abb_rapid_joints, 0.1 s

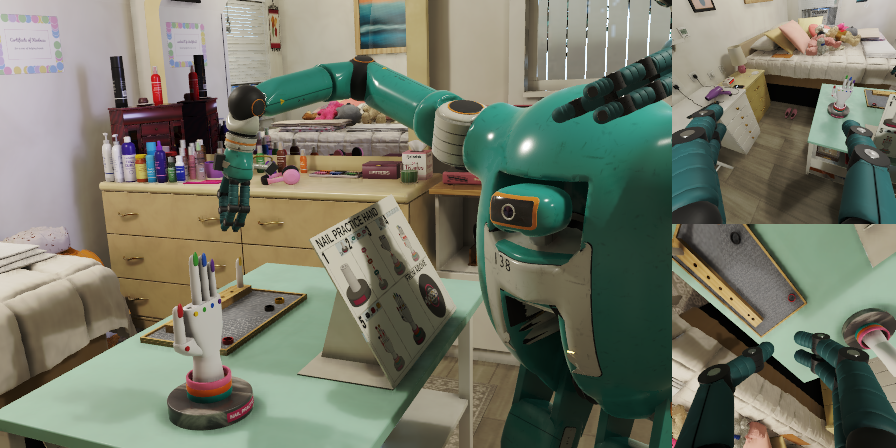R joints 91 118 -86 109 -85 74 111, 359 -565 268, 18 -17 -97, 17 98 -14, 22, tips 0 -20 145, 12 19 146, -12 19 146. L joints 24 81 42 139 -79 68 -74, 355 230 509, 73 -57 -37, -65 -74 -15, 126, tips 0 75 145, 12 -74 147, -12 -74 147. Torso joints 476. Base. Camera 969 648 564, -57 -79 -23, -80 59 -5
T_ROB_R: MoveAbsJ [91.3,117.9,-86.5,108.9,-85.1,73.9,110.8], vmax, fine, tool0;
T_ROB_R: g_MoveTo 21.6;
T_ROB_R: Set_thumb [0.0,-19.7,145.3];
T_ROB_R: Set_index [11.5,19.0,146.4];
T_ROB_R: Set_middle [-11.5,18.9,146.2];
T_ROB_L: MoveAbsJ [23.7,81.4,42.1,138.8,-79.3,67.9,-73.7], vmax, fine, tool0;
T_ROB_L: g_MoveTo 126.1;
T_ROB_L: Set_thumb [0.0,75.1,145.4];
T_ROB_L: Set_index [11.5,-74.1,146.5];
T_ROB_L: Set_middle [-11.5,-74.1,146.5];
Set_torso [475.7];
Set_base [0.0,0.0,0.0];

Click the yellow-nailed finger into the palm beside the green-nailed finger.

T_ROB_R: MoveAbsJ [87.7,120.7,-89.8,104.5,-83.4,69.1,101.3], vmax, fine, tool0;
T_ROB_R: g_MoveTo 21.5;
T_ROB_R: Set_thumb [0.0,-19.6,145.5];
T_ROB_R: Set_index [11.5,19.4,146.7];
T_ROB_R: Set_middle [-11.5,18.4,146.3];
T_ROB_L: MoveAbsJ [23.7,81.5,42.0,138.8,-79.3,67.9,-73.6], vmax, fine, tool0;
